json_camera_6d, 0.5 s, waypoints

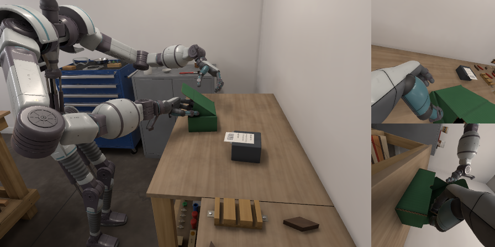R 48 -57 1115, 97 26 -2, 17 -59 79, 0, tips 21 49 152, 29 68 154, 6 70 154. L 125 -209 1287, -25 90 -36, -97 -23 10, 77, tips 21 -9 153, 30 -107 155, 5 -107 154. Base. Camera 559, -6 -89 -45
{"right": {"position": [0.048, -0.057, 1.115], "rotation": [-0.191, 0.763, 0.618, 0.172, -0.594, 0.786], "gripper": 0.000, "thumb": [0.021, 0.049, 0.152], "index": [0.029, 0.068, 0.154], "middle": [0.006, 0.070, 0.154]}, "left": {"position": [0.125, -0.209, 1.287], "rotation": [-0.004, -0.371, -0.929, -0.969, -0.229, 0.096], "gripper": 0.077, "thumb": [0.021, -0.009, 0.153], "index": [0.030, -0.107, 0.155], "middle": [0.005, -0.107, 0.154]}, "base": [0.000, 0.000, 0.000]}

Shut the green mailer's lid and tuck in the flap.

{"right": {"position": [0.049, -0.057, 1.116], "rotation": [-0.191, 0.762, 0.619, 0.172, -0.595, 0.785], "gripper": 0.000, "thumb": [0.023, 0.057, 0.150], "index": [0.029, 0.063, 0.152], "middle": [0.006, 0.069, 0.153]}, "left": {"position": [0.144, -0.196, 1.272], "rotation": [0.334, -0.492, -0.804, -0.916, -0.372, -0.153], "gripper": 0.086, "thumb": [0.021, -0.003, 0.153], "index": [0.030, -0.112, 0.155], "middle": [0.005, -0.113, 0.154]}, "base": [0.000, 0.000, 0.000]}
